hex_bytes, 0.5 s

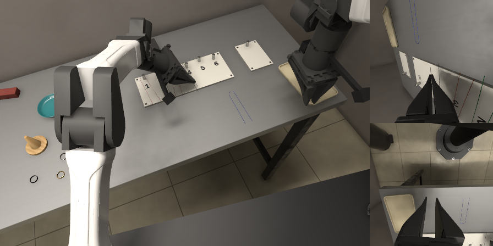R 280 518 356, 1 100 -2, -97 1 -23, 18. L -12 584 488, 69 66 30, -61 75 -26, 1. Camera 627, -5 86 50, 100 6 0

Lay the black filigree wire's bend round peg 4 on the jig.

800800800800800800C2881B7CF9237AA7EF827FEC
